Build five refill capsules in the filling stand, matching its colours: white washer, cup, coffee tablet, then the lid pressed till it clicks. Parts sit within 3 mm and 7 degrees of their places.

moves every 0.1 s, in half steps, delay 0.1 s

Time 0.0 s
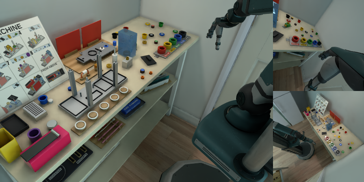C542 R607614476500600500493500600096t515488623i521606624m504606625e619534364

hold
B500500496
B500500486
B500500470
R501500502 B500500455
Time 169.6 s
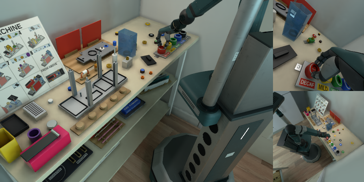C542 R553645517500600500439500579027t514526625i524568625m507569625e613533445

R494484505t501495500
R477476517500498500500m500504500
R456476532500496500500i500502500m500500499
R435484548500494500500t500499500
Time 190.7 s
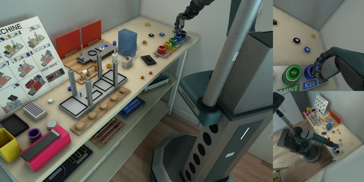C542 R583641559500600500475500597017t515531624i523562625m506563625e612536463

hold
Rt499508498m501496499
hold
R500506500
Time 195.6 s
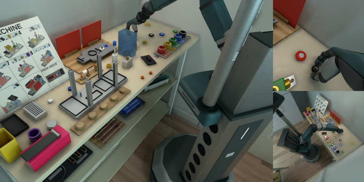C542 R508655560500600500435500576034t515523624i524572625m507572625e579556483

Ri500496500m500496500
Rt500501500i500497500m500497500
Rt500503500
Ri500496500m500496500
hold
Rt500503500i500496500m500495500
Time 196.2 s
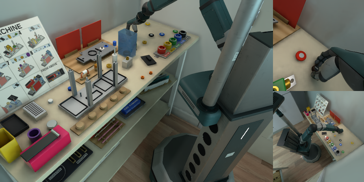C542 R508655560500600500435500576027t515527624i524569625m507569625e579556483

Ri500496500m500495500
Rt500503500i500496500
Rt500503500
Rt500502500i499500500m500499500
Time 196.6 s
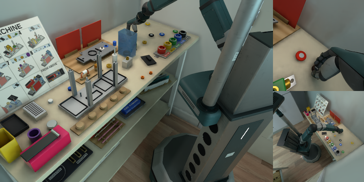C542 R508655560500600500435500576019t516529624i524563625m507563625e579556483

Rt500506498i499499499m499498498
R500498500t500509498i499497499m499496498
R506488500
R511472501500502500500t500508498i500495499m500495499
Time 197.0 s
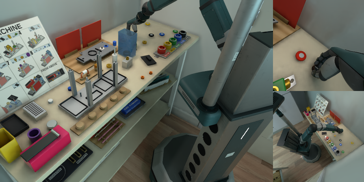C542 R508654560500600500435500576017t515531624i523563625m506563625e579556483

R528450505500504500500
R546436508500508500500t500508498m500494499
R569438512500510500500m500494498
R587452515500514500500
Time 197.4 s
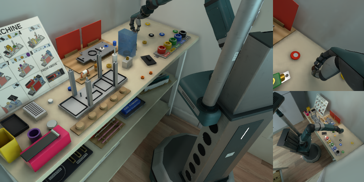C542 R515644561500600500438500578017t515531624i524562625m506562626e584551480

R598474519500516500500
R606490519499518498500
R610498521499520498500
R612500523500520500500
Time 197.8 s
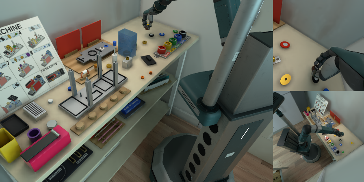C542 R535639564500600500447500585017t515530624i524562625m506562625e594545476

R613500521500520500500
R613500521499520498500
R613500521499520498500
R613500521500522500500
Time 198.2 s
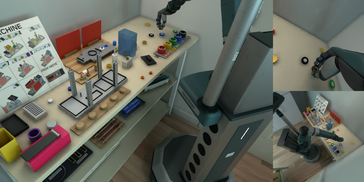C542 R560639568500600500462500593017t515530624i524562625m506562625e604541473

R613498521500522500500
R613500521500522500500
R609504522499522498500
R601508519500520500500
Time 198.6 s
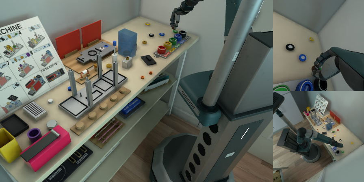C542 R582639572499600500477500597017t515530624i524562625m506562625e610540472

R578512514502514499500
R555514508502510499500
R530512504
R513504502
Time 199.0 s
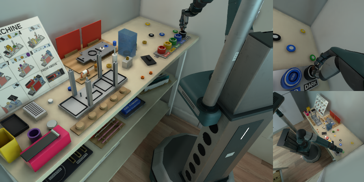C542 R594642574500600500485500599017t515530624i524562625m506562625e613540473

hold
hold
R501506502
R500514500
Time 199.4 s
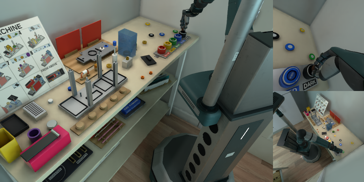C542 R594642574500600500485500599017t515530624i524562625m506562625e613540473

R500516500
R500514500
R500510500
R500508500t501507498i499497499m500496498
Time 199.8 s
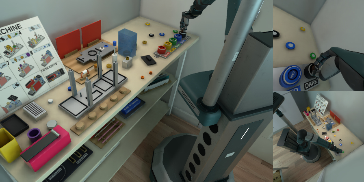C542 R594645574500600500485500599017t515530624i524562625m506562625e613541475

Rt500502500i500499500m500499500
Rt500499500i500501500m500501500
Rt500497500i500503500m500504500
Rt500497500i500504500m500505500
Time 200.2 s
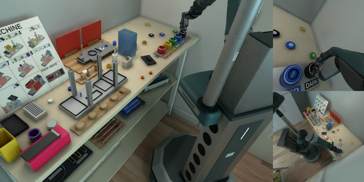C542 R594645574500600500485500599019t515529624i524563625m506563625e613541475

Ri500504500
Rt500499500
hold
R500498500t500495500i500505500m500507500
R493488498t500488500i500512500m500517500
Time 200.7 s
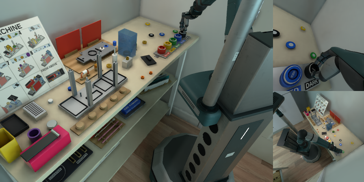C542 R594645574500600500485500599025t515526624i524567625m506567625e613541475

R483478496500496500500t500488500i500512500m500515500
R457476487500490500500m500507500
R431480481500486500500
R407488475498482501500m500498500
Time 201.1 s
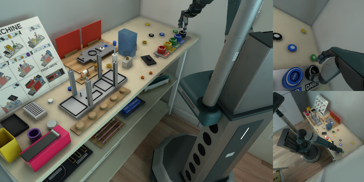C542 R588642572500600500481500598051t515515624i524579625m507581625e611540472

R396494474498480501500
R391500472498482504500
R390500470498484504500
R389500469498484504500
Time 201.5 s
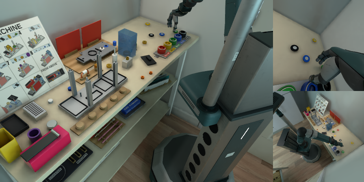C542 R571640568499600500470500595051t515514624i524580625m506580625e607540471

R387500470498484504500
R390500470497486505500
R390500470498486507500
R390500470500486506500
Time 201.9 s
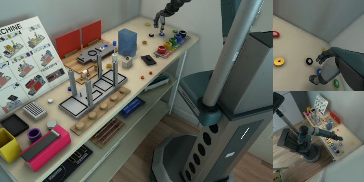C542 R549640562496600498459501591051t515514624i524580625m506580625e600541472

R389500469498486504500
R389500469498486504500
R389500469498486504500
R390502470498488504500
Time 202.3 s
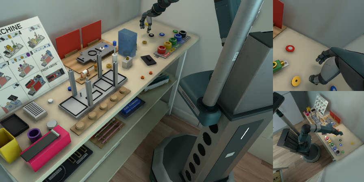C542 R526640557494600496450500587051t515514624i524580625m506580625e592544474

R393506471498488504500
R401524471500488503500
R414540474500488503500
R436542481501490502500
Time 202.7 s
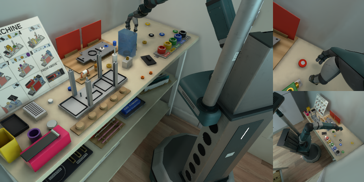C542 R505642551492599494442500581051t515514624i524580625m506580625e583550476

R458530488501494502500
R481514493
hold
R499500498500500500500
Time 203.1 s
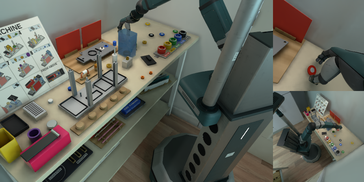C542 R495649549492599494438500578051t515514624i524580625m506580625e576555478

hold
hold
R500512500
R500522500
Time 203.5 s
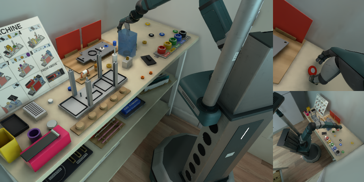C542 R495649549492599494438500578051t515514624i524580625m506580625e576555478

R498530501
R500528500t500501500
R500520500t500505500i500498500m500498500
R500510500t500501500i500500501m500499500
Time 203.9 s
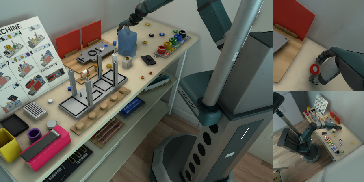C542 R495654549492599493438500578051t515514624i524580625m506580625e575557480

Rt500504500i500498500m500498500
Rt500499500i500499500
Rt500504500i500495500m500495500
Rt500504500i500495500
Ri500495500m500495500
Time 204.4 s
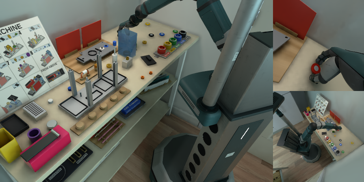C542 R495656549492599494438500578043t515518624i524576625m506576625e574557480

Rt500504500i500495500m500495500
Rt500504500i500496500m500495500
Rt500501500i500499500m500499500
Rt500504500i500498500m500499500
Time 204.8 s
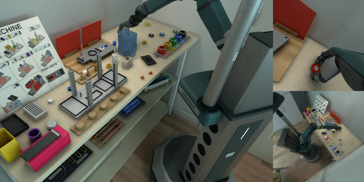C542 R495656549492599494438500578034t515522624i524571625m506571625e574557480

Rt500507498i500496499m500497499
Rt500510498i499495499m500496499
Rm500495499
Rt501509499i499494499m500494499
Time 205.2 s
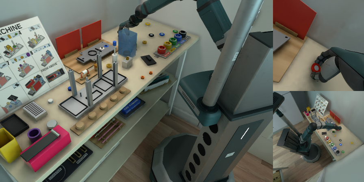C542 R495656549492599494438500578031t515524624i524570625m507571625e574557480

hold
Rt501509498
R501500502i500496499m500496499
R507500505t501507498m500497499
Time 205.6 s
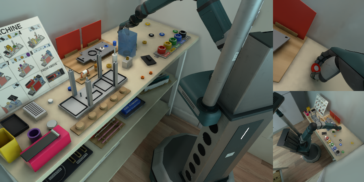C542 R495656549492599494438500578030t515524624i524569625m507570625e574557480

R512500511500502500500t500505499i500498499m500498499
Rt500502500i500499500m500499500
R504500505t500499500i500501500m500501500
Rt500497500i500503500m500503500
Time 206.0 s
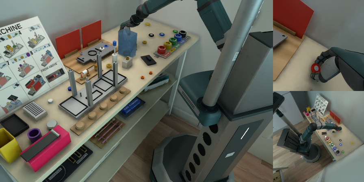C542 R497656550492599494439500579032t515523624i524569625m507570625e575557480

Rt500496500i499504500m500504500
Rt500497500
hold
Ri500501500m500502500
hold
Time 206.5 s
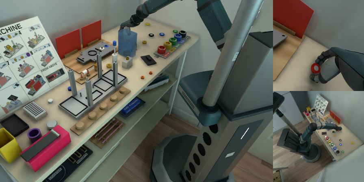C542 R497656550492599494439500579040t515519624i523573625m507574625e575557480

R500500500504498502500
R500502500507494502500t500505500i500496500m500496500
R502502499507496502500
R502502499503498500500t500505500i500496500m500496500
Ri500499500m500499500
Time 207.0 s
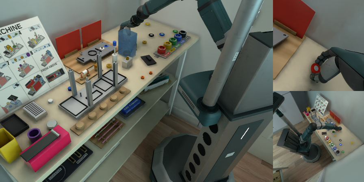C542 R497656550491600497437497577036t515521624i523571625m507572625e575557480

R498502501t500507499i500498500m500498500
Rt500511498i500496499m500496499
hold
Rt501510498i500494499m499495499
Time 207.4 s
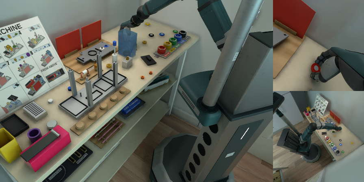C542 R497656550491600497437497577031t515524624i524570625m507570625e575557480

hold
hold
R500492500t501510498i499495499
R500482500
R500482500
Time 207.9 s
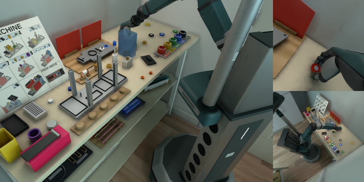C542 R497654550491600497437496577030t515524624i524569625m506569625e576556480

Rt501509499
Rt501508499m501496499
Ri499496499
R502498499t501506498i499497499m500498499
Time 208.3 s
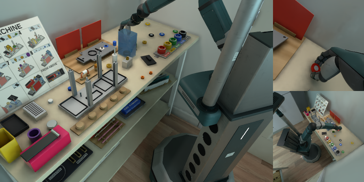C542 R497653550491600497437496577031t515524625i524569625m506569625e576556479

R507488496t500505499i500498499m500499499
R516472491t500504499
R534452481500502500500t500506499i500496499m500498499
R549440471t501510498i499495499m500496499
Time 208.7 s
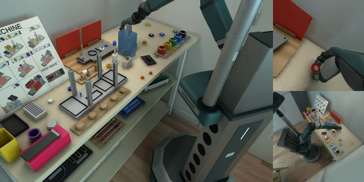C542 R500648548491600497437496578031t515523624i524569625m507570625e580551476

R567448461500504500500m500495499
R581466454500504500500t501510498i499495499
R590484449500506500500
R593496449499506498500
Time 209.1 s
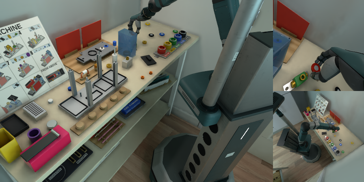C542 R513640541490600498439495579031t515524624i524569625m507569625e589543469

R593500449499506498500
R595502448499508498500
R593500446499508498500
R593502449499508498500
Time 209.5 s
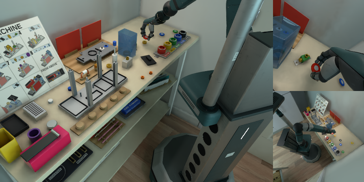C542 R534640528490599499444495582031t515524624i524569625m507569625e604535454

R590504451499508498500
R584508454499508498500
R565512465499508498500
R541514478
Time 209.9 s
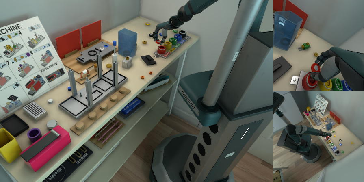C542 R551641518490600499448496586031t515524624i524569625m507569625e614533443

R521510490
hold
hold
hold
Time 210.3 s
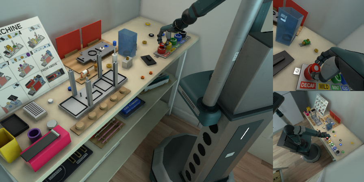C542 R553643517491600499449496586031t515524624i524569625m507569625e615532442

R500506503
R501512504500502500500
R501516502
R501514502
